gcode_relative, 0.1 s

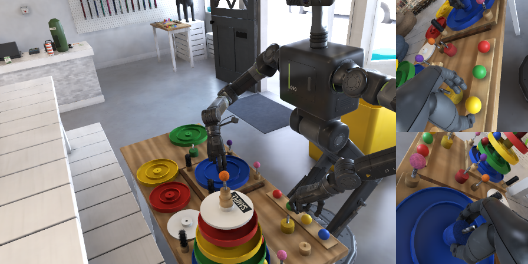R 400 -112 64, -1 0 -100, 35 94 0, 36, tips 14 21 124, 24 72 125, 6 72 125, -10 40 59, -21 40 54. L 282 288 61, 0 0 -100, -62 78 0, 47, tips 15 -16 124, 24 -77 126, 6 -78 125, -10 -40 66, -22 -39 60. Base. Camera 890 879 845, -33 -81 -48, -90 42 -10

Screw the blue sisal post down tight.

T1 G91 G1 X0.0 Y0.0 Z0.0 A-0.1 B-0.2 C-11.5 S21.2
T1 M100 (little) -0.3 0.4 -1.2
T2 G91 G1 X0.0 Y0.0 Z0.0 A0.0 B0.0 C0.0 S47.1
